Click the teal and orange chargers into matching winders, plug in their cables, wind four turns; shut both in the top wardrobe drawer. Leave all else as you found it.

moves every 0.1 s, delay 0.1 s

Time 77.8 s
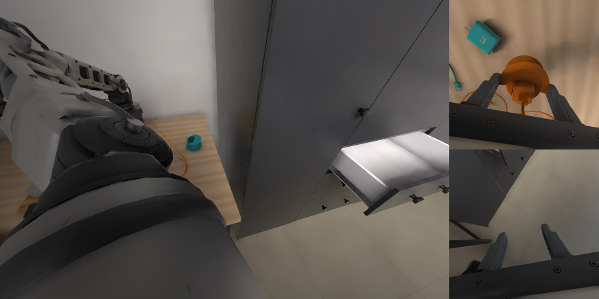C542 R613594235527585545586500448057e584582148 L412604381499600505515495599078e417517316 E557542

L531476484510515500500
L532477484510515500500
L533477483510515501500
L533477484510515501500
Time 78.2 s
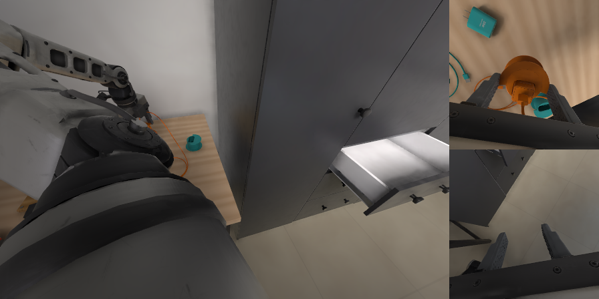C542 R613594235527585545586500448057e584582148 L423594375500598518534483592078e413505303 E557542

L532477484510515501500
L531479484510514500500e498489473
L525483487508512500500e497495478
L518487491506508500500e496501484
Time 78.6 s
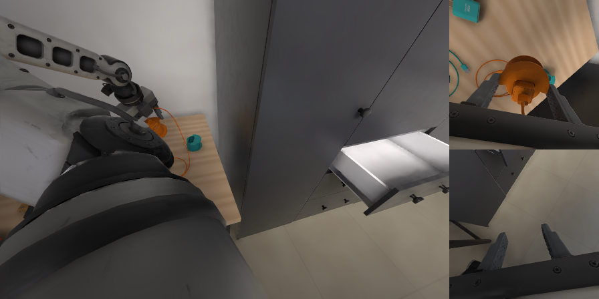C542 R613594235527585545586500448057e584582148 L439583367505594534555469577078e413497291 E557542

L509493496503504500500e496504491
hold
hold
hold
